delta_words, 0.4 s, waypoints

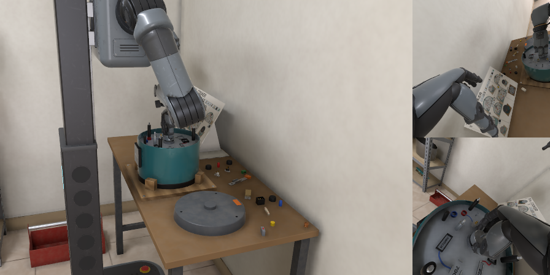R -128 485 1423, 1 100 1, -37 0 93, 30, tips 17 24 123, 26 70 124, 6 71 125, -14 43 56. L -196 196 1851, 0 100 0, -95 0 31, 96, tips 17 13 122, 29 -106 123, 6 -107 125, -18 -107 121. Base. Camera 682, 1 33 94, 100 -5 0

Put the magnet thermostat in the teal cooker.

R right 1 down 2 near 1 tipaway 3 close 15t502518496i499493498m500491497r500499501 L right 0 B500500500
